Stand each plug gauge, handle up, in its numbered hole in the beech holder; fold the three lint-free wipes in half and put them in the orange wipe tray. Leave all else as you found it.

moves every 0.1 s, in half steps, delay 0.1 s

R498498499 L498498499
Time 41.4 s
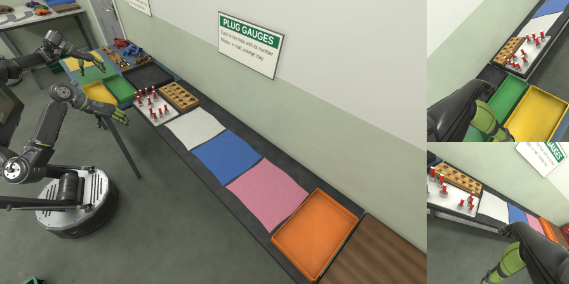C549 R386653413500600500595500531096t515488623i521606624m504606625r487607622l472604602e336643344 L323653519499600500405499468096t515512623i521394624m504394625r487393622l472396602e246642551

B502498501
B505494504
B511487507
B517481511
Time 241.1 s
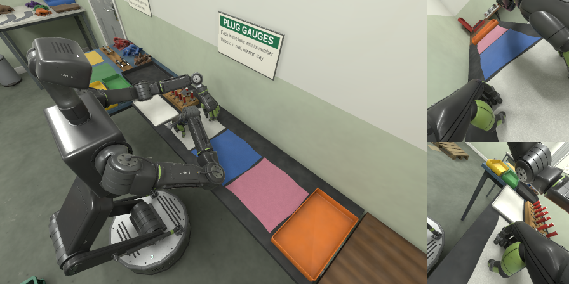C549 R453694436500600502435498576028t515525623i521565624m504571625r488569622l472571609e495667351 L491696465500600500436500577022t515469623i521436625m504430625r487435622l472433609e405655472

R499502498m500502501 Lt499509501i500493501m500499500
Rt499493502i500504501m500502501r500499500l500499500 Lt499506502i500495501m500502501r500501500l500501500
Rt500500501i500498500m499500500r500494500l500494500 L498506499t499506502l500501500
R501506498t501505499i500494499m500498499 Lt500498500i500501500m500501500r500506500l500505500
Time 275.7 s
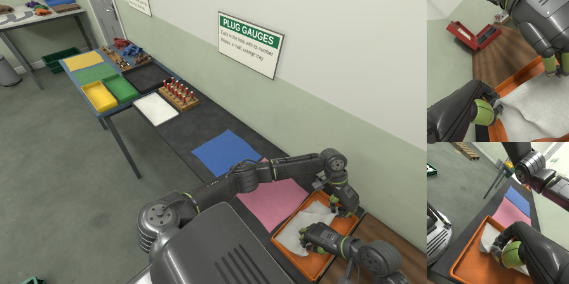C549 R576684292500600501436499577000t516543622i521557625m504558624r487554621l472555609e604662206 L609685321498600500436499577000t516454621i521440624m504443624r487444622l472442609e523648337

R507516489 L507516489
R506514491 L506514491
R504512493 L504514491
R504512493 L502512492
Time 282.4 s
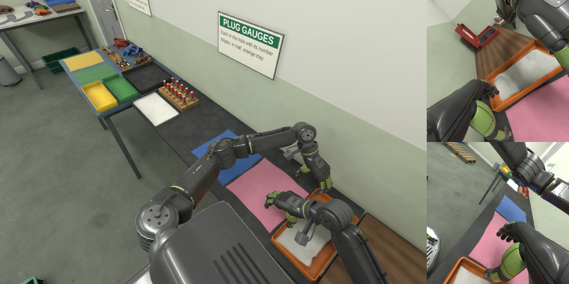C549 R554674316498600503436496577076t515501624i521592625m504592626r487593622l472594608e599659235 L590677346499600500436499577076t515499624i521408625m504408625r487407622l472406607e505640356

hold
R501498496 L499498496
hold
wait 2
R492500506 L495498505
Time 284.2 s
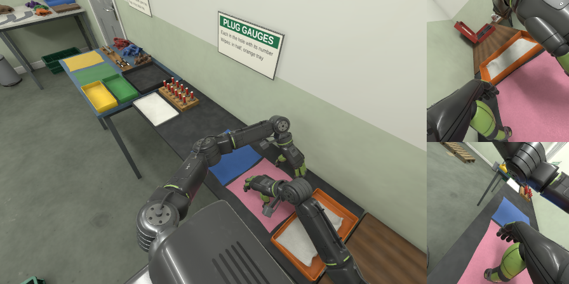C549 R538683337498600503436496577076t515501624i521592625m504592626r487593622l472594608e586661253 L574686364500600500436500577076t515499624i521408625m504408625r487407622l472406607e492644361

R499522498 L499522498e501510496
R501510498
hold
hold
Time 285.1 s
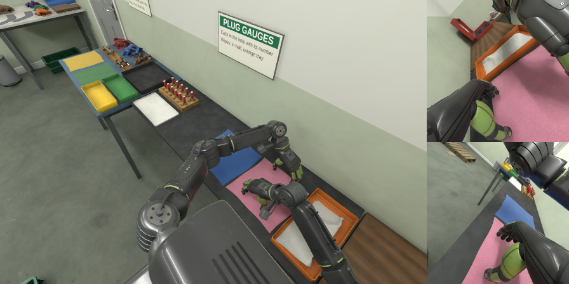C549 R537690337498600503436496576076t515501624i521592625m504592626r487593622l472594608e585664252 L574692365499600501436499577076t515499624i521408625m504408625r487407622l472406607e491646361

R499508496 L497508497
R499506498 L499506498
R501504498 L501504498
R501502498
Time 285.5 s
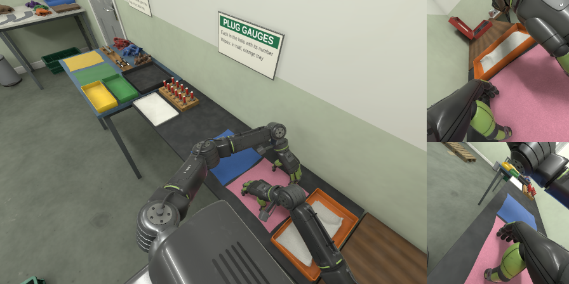C549 R537692337497600503436496576076t515501624i521592625m504592626r487593622l472594608e585665252 L573694365498600501436498577076t515499624i521408625m504408625r487407622l472406607e491647361

hold
L499498496
hold
L499498498
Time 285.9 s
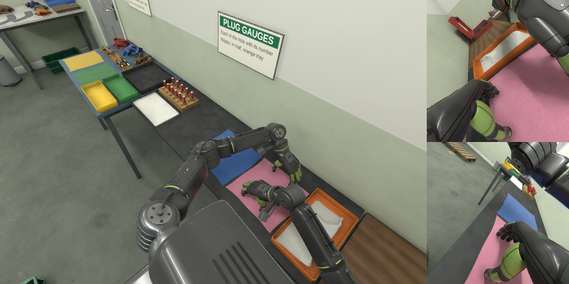C549 R537693337498600503436496576076t515501624i521592625m504592626r487593622l472594608e584665252 L573695365498600501436498577076t515499624i521408625m504408625r487407622l472406607e491648360

hold
R499500498 L499500498
R499504498 L499502498
R499504498 L501504498
R501504498 L501504498
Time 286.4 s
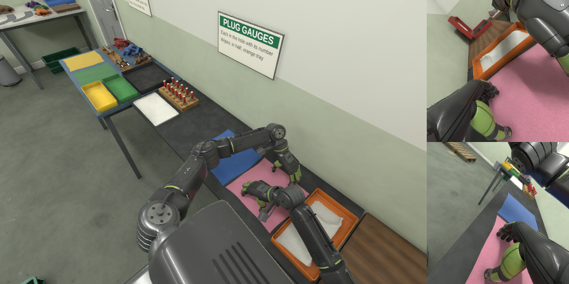C549 R537693337498600503436496576076t515501624i521592625m504592626r487593622l472594608e584665252 L573696365498600501436498577076t515499624i521408625m504408625r487407622l472406607e491648360

R501504498 L499504498
R501506496 L499506498m500499500
hold
R501504496500500500500t501501501
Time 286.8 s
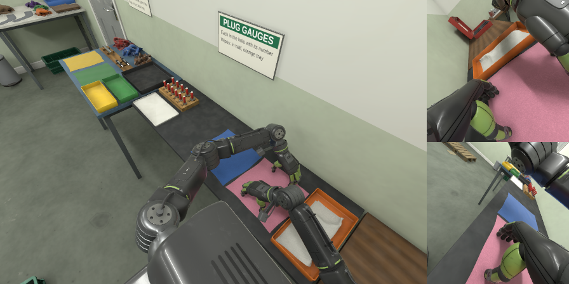C549 R537694337498600503436496576076t514501624i521592625m504592626r487593622l472594608e584665252 L573696365499600501436499577076t515499624i521408625m504408625r487407622l472406607e491648360

hold
R501506498 Lm500499501
hold
hold
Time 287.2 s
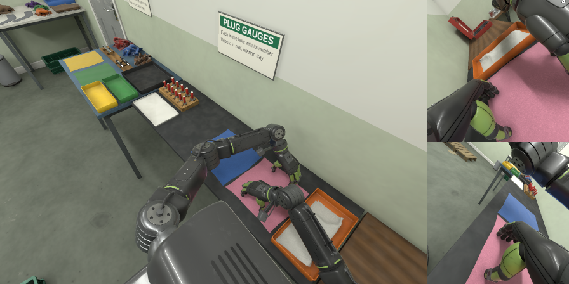C549 R537694337498600503435497576076t514501625i521592625m504592626r487593622l472594608e584665252 L573696365499600500436499577076t515499624i521408625m504408625r487407622l472406607e491648360

Lm500498501
Rt502501500
Rt501500500i500499500r500497500l500498501 Lt500498500m500500501r500504500l500504502
Rt501505501i500496501m500499500r500493500l500494502 L499506498t500491501i500504501m500502501r500506500l500506502
R501504496t500502500i500498500r500498500l500499500 Lt500484500i500507500m500504500r500506500
Rt501507500i500497500r500496500l500497501 Lt501482500i500509500m500506500
Rt501513500i499495500m500497499 L499506498t501485500r500502500l500502500
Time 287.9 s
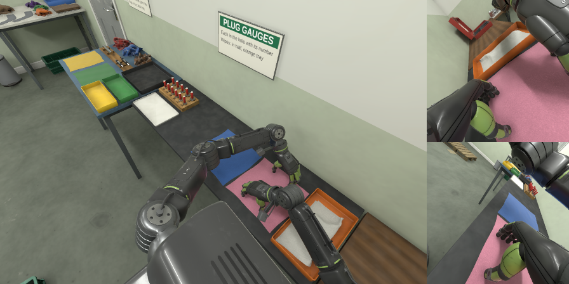C549 R537694337499600503435497576074t514502625i521590626m504591626r487588622l472589609e584665252 L573696365500600500436499577070t515495625i521410626m504409625r487412622l472411609e491648360

Rt501500500i499500500m499500500r500501500l500501500 Lt501491499m500506500r500504500l500504500
Rt500501500i499500500r500501500l501500500 Li500505500m500505500r500505500l500502500
Rt501506500i500498500m500499500r500496500l500496500 L499506498t500499500i500503500m500503500r500502500l500501500
Rt500501500i501501500m501500500r500499500l500499500 Lt499507500i500499500m500500501r500497500l500497500
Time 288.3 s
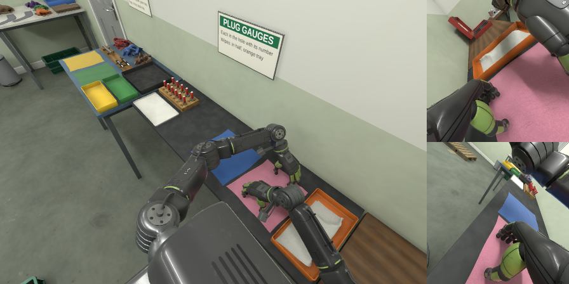C549 R537694337498600503436497576072t515502624i520588626m504590625r487588622l472591609e584665252 L574696364499600501436499577054t516483624i521415625m504414625r487417622l472415609e491648360

Rt501509501i501497500m500498500r500496500l500497500 Lt499511500i500497500m500498500r500494500l500496500
Rt500503500i500502500m500499500r500504500l500503500 Lt499512500i500496500l501498500
R501506498t501504500i500501500r500503500l501500500 Lt500509500i500496500m500498500r500497500l500499500
Rt501505500 Lm500498501l500499500
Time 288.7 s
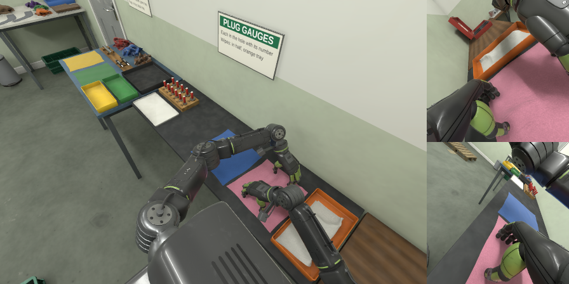C549 R537694337498600503436497576070t514502624i521586626m504589625r487585622l473587609e584665252 L573696365499600500436499577063t515492624i521414625m504413625r487412622l472411609e491648360

R501504498l500501500 Li500497500
Rt501505501r500497500l499500500 Lt500499500i500499500m500500501r500504500l500503500
Rt501509501i500498500m500498500r500495500l499497500 Lt500491500i500503500m500502500r500506500l500506500
Rt500506501r500499500l500499500 Lt500498500i500499500m500500501r500502500l500501500
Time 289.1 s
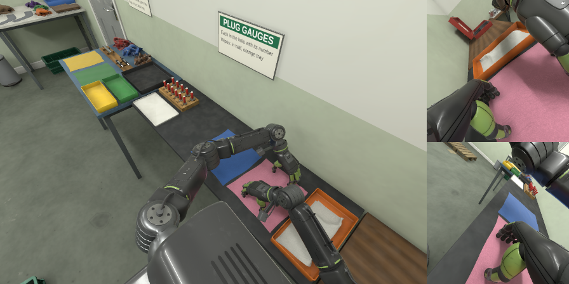C549 R537694337499600503436497576071t515502624i521588626m504589625r487588622l473589609e584665252 L573696365499600500436499577069t515496624i521412625m504412625r487412622l473411609e491648360

Rt500509501i500498500r500497500l500498500 Lt500492500i500504500m500503500r500504500l500502499
Rt501516500i500495500m500497500 Lt501487500i500508500m500505500r500503500l500502499
Rt501522499i500493500m500496500 Lt501488500i500507500
Ri500493500l500499500 Lt500492500r500503500l500502500
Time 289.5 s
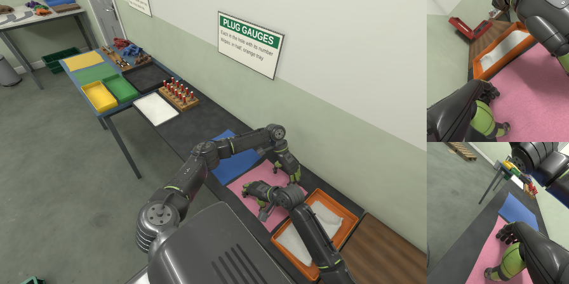C549 R537694337499600503436497576068t515503624i521585626m504587625r487584622l472586609e584665252 L573696365499600500436499577061t515490624i521415625m504413625r487418622l473416609e491648360

R498504499t500502500i500504500m500501500r500503500l501501500 Lt500496500m500504500r500504500l500503500
Lt500498500i500504500r500504500l500504500
Rt500496500r500503500 Lt500499500r500503500
R499504498t501497500l500502500 Lr500502500
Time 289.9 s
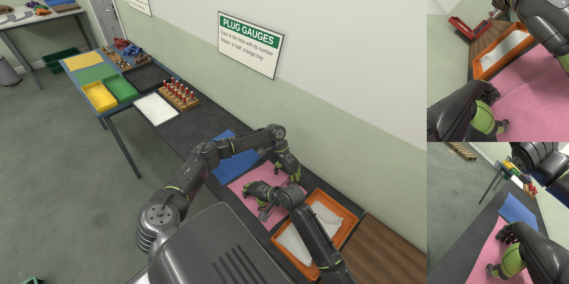C549 R537693337498600503436497576060t515510624i521584626m504585625r487585622l473586609e584665252 L574696364499600501436499577054t515485625i521417625m504417625r487422622l473420609e491648360

Rt501497500l499502500 Lt500501500m500502500r500502500l500501500
Rt501500500r500497500l499499500
Rt501506500i500498500m500499500r500494500l500495500 Lt500502500i500502500m500501500r500499500l500499500
Rt501501500r500499500l500499500 Lt500504500i500501500m500499500r500494500l500494500
R501506498t501507500i500497500m500498500r500497500l500497500 Lt500505500i500499500m500498500r500491500l501495500
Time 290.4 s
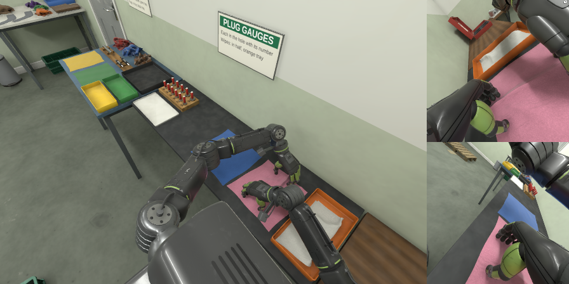C549 R537693337498600503435497576062t514508624i521586626m504586625r487584622l473585610e584665252 L574696364499600500436499577053t515486625i521417625m504418625r487424622l473422609e491648360

Rt501500500i500499500m500499500r500502500l500503500 Lt500505500l500493500
Rr500502500l500502500 Lt500505500i500499500m500498501
R499504498 Lt500504500i500499500m500498501
Rt501501501 Lt500504500m500498501
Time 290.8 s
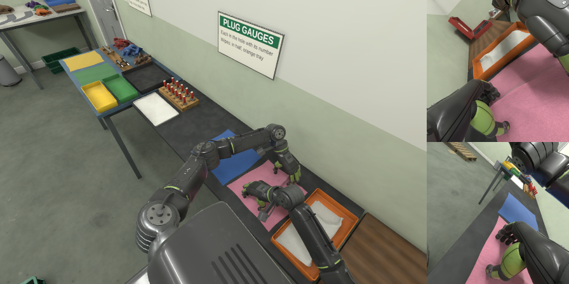C549 R537694337498600503436497576060t514508624i521584626m504584625r487584622l472587610e584665252 L573696365499600500436499577057t515489624i521416625m504417625r487415622l473414609e491648360

Rt501502501r500496500l500495500 Lt500499500i500501500m500499500r500504500l500504500
Rt501507500i500498500m500498500r500494500l500494500 Lt500492500i500504500m500502500r500506500l500507500
Rt501503500r500499500l500499500 Lt501485499i500507500m500504500r500506500
R501506498t501506500i500497500r500497500l500498500 Lt501480498i500510500m500505500
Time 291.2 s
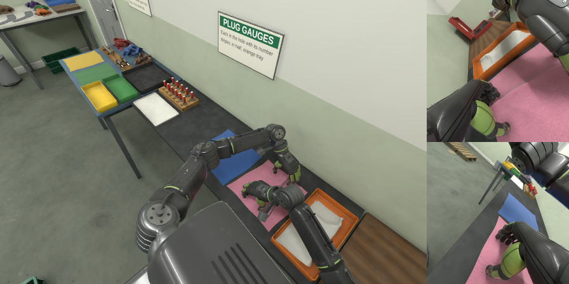C549 R537693337498600503435497576060t514508625i521584626m504584625r487582622l472583610e584665252 L573696365499600500436499577059t515491625i521416625m504417625r487418622l473417609e491648360

Rt501504500m500497500r500501500l500501500 Lt501482497i500510499m500505499r500502500l500501500
Rt501506500i500498500m500499500r500496500l500496499 Li500510499m500507499r500505500l500504500
R501504498t501504500i500499500m500498500r500501500l500501499 Lt499513502i500501500m500499501r500497500l500497500
Rt501507500i500497500r500495500l500496500 L495506503t499516502
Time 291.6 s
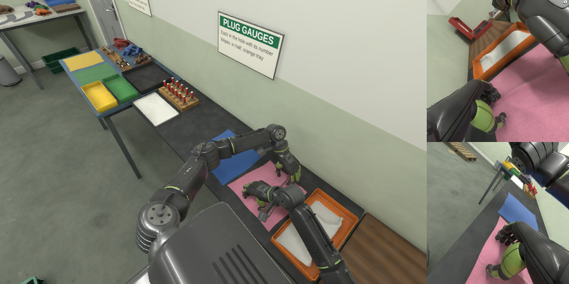C549 R537693337498600503436497576056t515509624i521581626m504581625r487580622l472582610e584665252 L574696364499600500436499577034t516471622i521420625m504422624r487423622l472421609e492648360

R498498499500500500500t501514499i500493499m500497499l500497500 L498498499500500500500t499514502
Rt501520498i500490499m500495499l500496500 Lt500508500
Rt501518497i500491498m500494499r500496500l500496500 Lm500497500
Rt501513498i500492499m500493500r500494500l500494500
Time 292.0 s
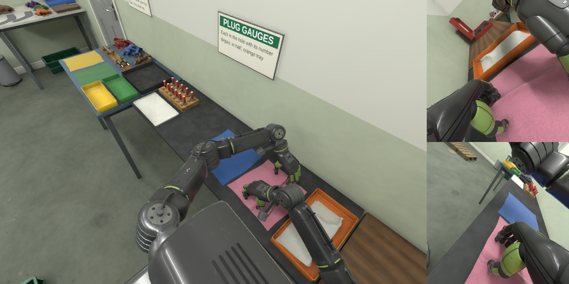C549 R537694337499600502435498576040t515521624i521574625m504578625r487576622l472578609e584665252 L574696364500600500436500577049t515485624i521420625m504421625r487419622l472417609e491648360

Rt500509498i500493499m500493499r500493500l500493500
Rt499483503i500512502m500506501r500508500l500508500 Lm500498500
Rt499480503r500510500 Lt500499500
hold
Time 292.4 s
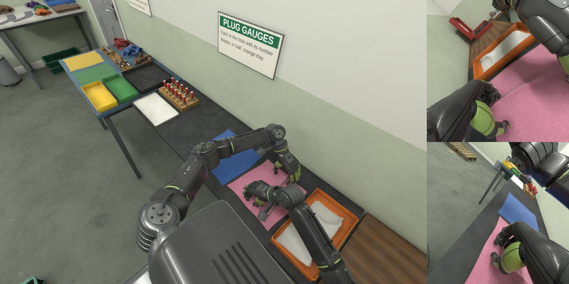C549 R537694337498600503436497576023t516531622i521568624m504572624r487571622l472573609e584665252 L574696364499600500436500577053t515487624i521420625m504419625r487419622l472417609e491648360

Rt500491500i500504500
Rt500495500 Li500499500
Rt500496500
Rt500497500 Lm500500501
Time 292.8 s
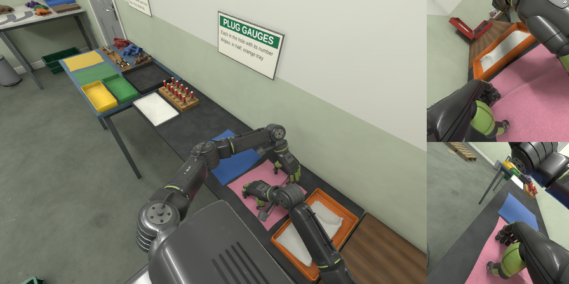C549 R537693337498600503436497576051t515514624i521580626m504580625r487580622l472583609e584665252 L574696364499600500436500577052t515487624i521420625m504419625r487419622l472417609e491648360

Rt500505500i500495500m500495500r500495500l500495500
R501494498
R501490498t500492500i500508500m500508500r500508500l500508500
R498490499500500500500t500490500
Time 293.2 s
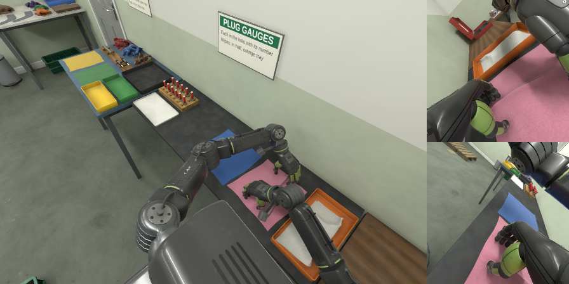C549 R537693337498600502436497576045t515516624i521577626m504576625r487576622l472579609e584665252 L574696364499600500436500577052t515487624i521419625m504419626r487419622l472417609e491648360

R496494501499500498500 Lm499500500
R495496503t500497500
R497498503498502499500
R498500499498502499500
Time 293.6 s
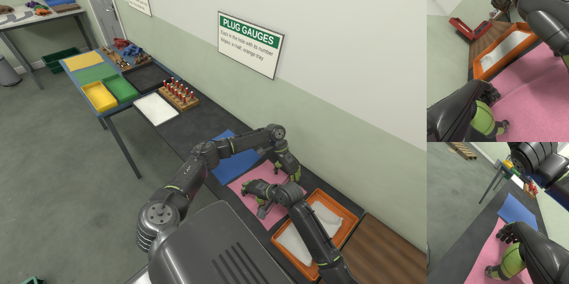C549 R536692338499600502436499577066t515506625i521587626m504587625r487587622l472590609e584664254 L574696364499600500436500577052t515487624i521419625m504419625r487419622l472417609e491648360

R499500498
R499500498
Lm501500500
R501500498
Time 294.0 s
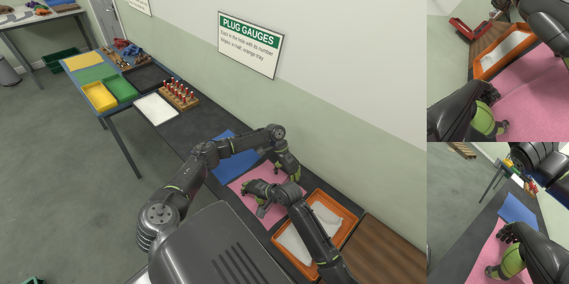C549 R536693338500600501436499577066t515506625i521587626m504587625r487587622l472590609e583664254 L574696364499600500436500577052t515487624i521419625m503419625r487419622l472417609e491648360

R501500498
hold
Li500501500m500501500
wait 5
R501498496
hold
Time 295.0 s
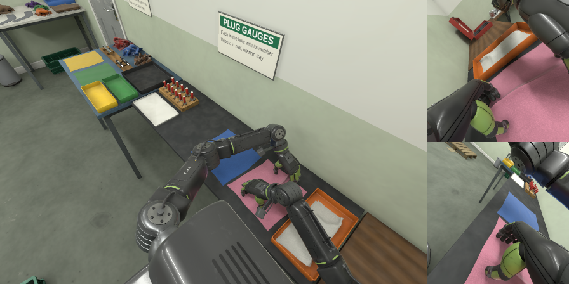C549 R536693338500600501436499577066t515506625i521587626m504587625r487587622l472590609e583664254 L574696364499600500436500577052t515486624i521420625m504419625r487419622l472417609e491648360

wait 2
L501500498
R499500498 L501502498
R501504498
R501506498 Lm499501501
R501504498 L499504498
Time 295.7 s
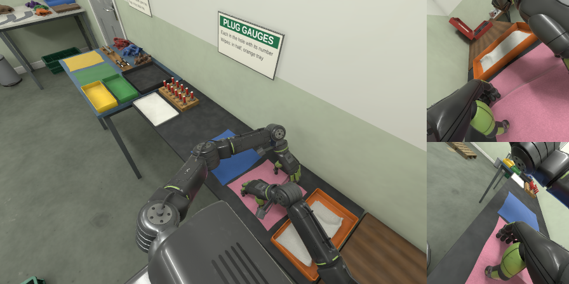C549 R536693338500600501436499577066t515506625i521587626m504587625r487587622l472590609e583664254 L574696364500600500436500577052t515487624i521420625m504420625r487419622l472417609e491648360

R501506498 Lt499500501
hold
Rm500501500 L501506498
R501504498i500500499
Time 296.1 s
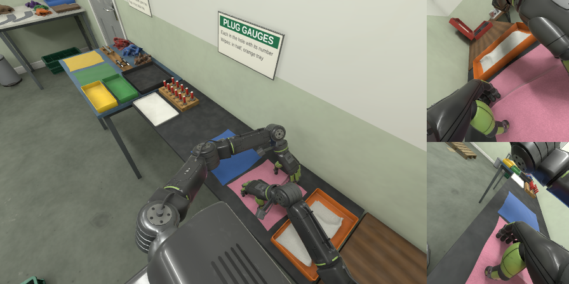C549 R536694338500600501436499577066t515506625i521587626m504587625r487587622l472590609e583664254 L574696364500600500436500577051t515486625i521420625m503420626r487419622l472417609e491649360

L500506500
Rt500501500 Lm500499500
hold
Ri500500501m500502501 Lt500500499m500499500
hold
Rt500502500
Lm500499500
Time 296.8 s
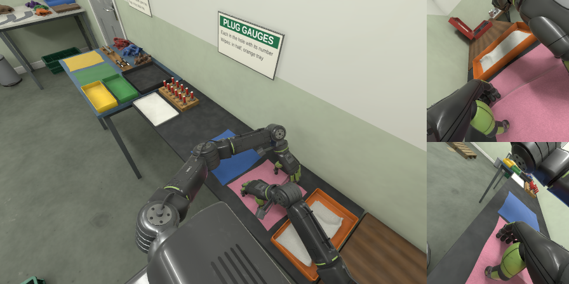C549 R536694338500600501436499577066t515506624i521587626m504587625r487587622l472590609e583664254 L574696364499600500436500577052t515487624i521420625m504420625r487419622l472417609e492648360

Rt500503500m500499500r500494500l500494500 Lr500501500
Rt500510500i500496500m500497500
R501506498t501517500i500492500m500496500
Rt501519499i500491500m500495500
Rt501518498i500491499m500494499r500499500l500499500
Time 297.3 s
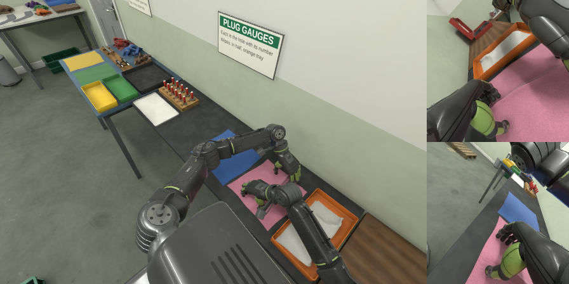C549 R536694338500600501436499577063t515508625i521585626m504586625r487582622l472584609e583664254 L574696364500600500436500577052t515487624i521420625m504420625r487420622l472417609e492649360

R499504498t501517498i500491499m500494499r500496500l500496500
Rt501512498i500490499m500493499r500493500l500493500 Lm500500501
R501504496t500504499m500494500r500492500l500492500 Lt499499501
Rt500499500i500494499 Lt500497500i500502500m500501500r500505500l500506500
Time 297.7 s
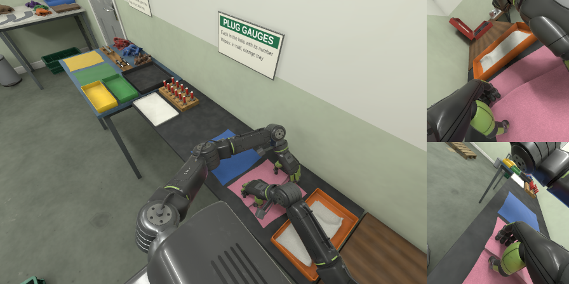C549 R536694338499600501436499577037t516526623i521579625m504578624r487578622l472580609e583664254 L574696364500600500436500577052t515486624i521420625m504420625r487420622l472417609e492648360

Rt499494501i500497500m500500501r500500499l501500500 L499504498t500490500i500505500m500502500
Rt499490502i500501500m500504501r500505500l500505500 Lt501484498i500508499m500504499r500505500
R503504497t499489502m500505501r500506500l500507500 Lt501486498l500502500
Rt499489501i500502500 Lt500491499m500504500r500503500l500503500
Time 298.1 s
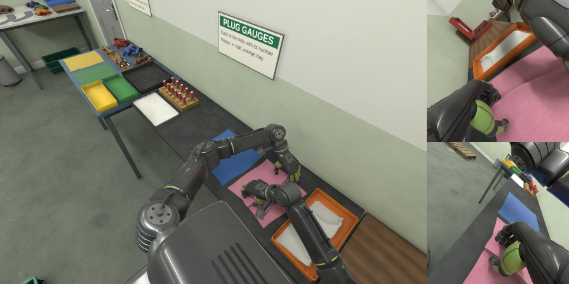C549 R536694338499600501436498577037t516524623i521577625m504575625r487575621l473577609e583664254 L574696364499600500436499577046t515483624i521423625m504420625r487424622l472423609e491648360

Rt499487501m500504500r500502500 Lt500498500i500502500m500504500r500504500l500504500
Rt499486501 Lt499502501r500505500l500504500
Rt499487501 Ll500504500
Rt499487500 L498504499t499503500m500503500r500503500
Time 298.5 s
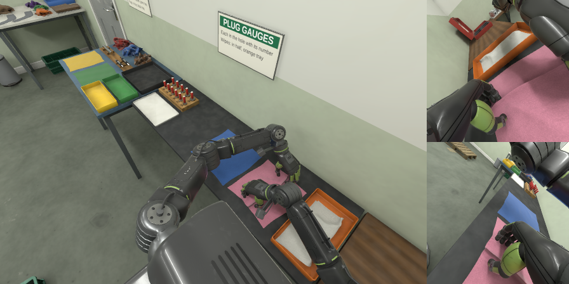C549 R536694338499600501436499577045t515519624i521579625m504579625r487579622l472582609e583664254 L574696364500600500436500577033t516474623i521428625m504424625r487429622l472427609e492649360

R503506495m500499500
Rt500500501i500499500m500499500r500495500l500495500
Rt501511499i500495500m500498500 Lt500505501i500498501m500501501r500497500l500497500
Rt501519498i500492500m500496500 Lt500506501i500496500m500499500r500493500l500493500
